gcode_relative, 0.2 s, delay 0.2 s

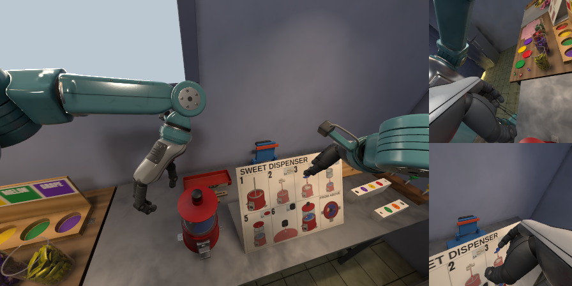R 449 -270 313, 29 29 -91, 70 -72 0, 29, tips 16 17 124, 15 78 126, 7 44 74. L 370 126 302, 0 0 -100, 84 -55 0, 51, tips 15 -14 124, 21 -81 126, 4 -80 125. Base. Camera 157 0 598, 82 0 -58, 0 -100 0

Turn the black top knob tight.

T1 G91 G1 X0.0 Y0.0 Z0.0 A0.0 B0.0 C0.0 S29.3
T2 G91 G1 X5.2 Y-10.6 Z-2.4 A0.1 B0.0 C8.2 S46.0
T2 M100 (thumb) 0.0 4.8 0.4
T2 M100 (index) 0.0 -1.5 0.4
